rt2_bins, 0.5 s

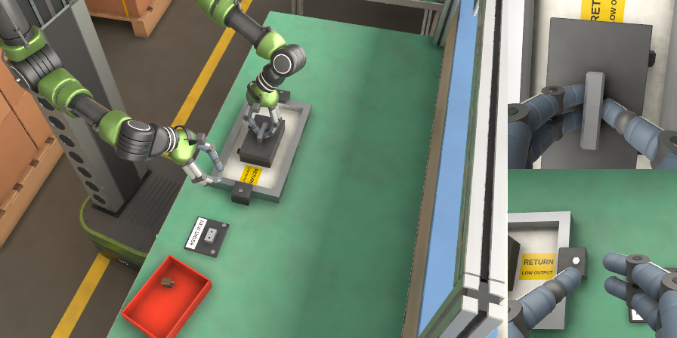R 550 -205 151, 63 13 -76, 21 -98 0, 18, tips 0 -18 145, 12 17 147, -12 17 147. L 565 27 72, 10 -28 -95, -99 -13 -7, 8, tips 0 13 144, 12 -12 145, -12 -12 145. Camera 987 -782 1114, -30 52 -80, 90 44 -5

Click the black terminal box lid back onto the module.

0 128 128 128 128 128 128 217 128 128 128 128 128 128 128 128 128 129 128 133 128 128 128 255 128 128 128 128 128 128 128 128 128
